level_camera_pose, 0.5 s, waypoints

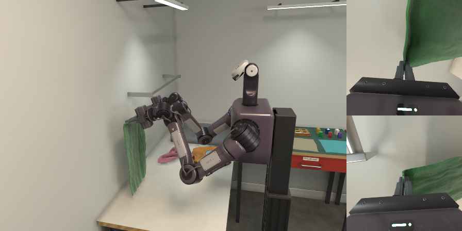R -188 428 1462, -91 33 24, 32 94 -8, 3. L -249 425 1234, -91 34 24, 32 94 -9, 4. Base. Camera 1713, -1 31 95, 100 4 0
R453607616409533524532594492003 L438606558409534524532594491004 B500500500

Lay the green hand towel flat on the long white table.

R486643607424561521559579484000 L471641550424561520559579484006
